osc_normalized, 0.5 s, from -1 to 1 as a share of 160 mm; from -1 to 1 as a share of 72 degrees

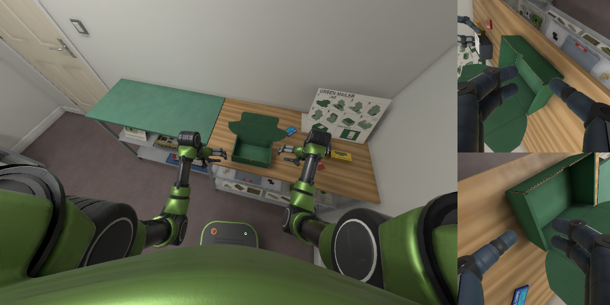R 525 -272 955, 27 55 -79, 35 71 61, 40, tips 0 -29 145, 12 28 146, -12 28 147. L 474 68 975, 13 -76 -64, -11 63 -77, 36, tips 0 27 145, 12 -26 146, -12 -26 147. Base. Camera 100 4 1702, 49 3 -87, 7 -100 0

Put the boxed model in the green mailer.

[-0.061, -0.241, -0.043, 0.009, -0.087, -0.417, 0.18, 0.000, -0.035, 0.000, 0.000, 0.029, 0.000, 0.000, 0.035, 0.000, 0.000, 0.000, 0.000, 0.000, 0.000, 0.000, 0.42, 0.000, 0.000, 0.000, 0.000, 0.000, 0.000, 0.000, 0.000, 0.000, 0.000, 0.000, 0.000]
